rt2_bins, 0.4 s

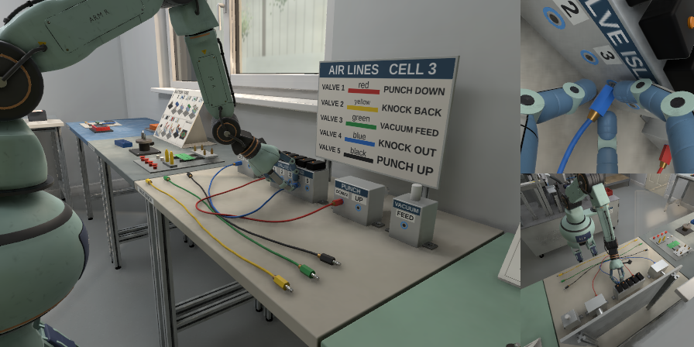R 614 26 52, 72 -20 -66, 16 -89 43, 21, tips 0 -19 146, 13 7 146, -18 11 146. Base. Camera -2 -705 349, 55 79 -28, 82 -57 0

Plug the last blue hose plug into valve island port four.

0 119 125 126 139 119 147 221 128 128 128 128 128 128 131 130 131 128 128 128
